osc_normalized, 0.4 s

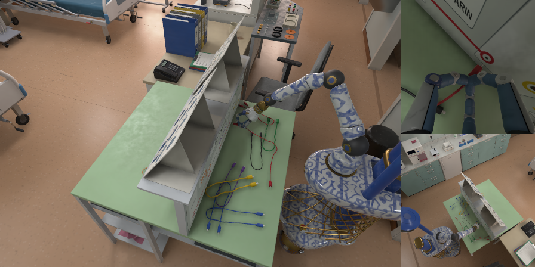R 646 -115 57, 57 24 -79, 31 -95 -6, 0, tips 0 -7 134, 6 4 131, -6 8 135. Base. Camera 532 962 1185, 21 -62 -75, -95 -32 0

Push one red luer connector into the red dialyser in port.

[0.040, 0.010, 0.008, -0.001, 0.020, -0.014, 0.93, 0.000, 0.000, 0.000, 0.000, 0.000, 0.000, 0.000, 0.000, 0.000, 0.000, 0.000, 0.000]
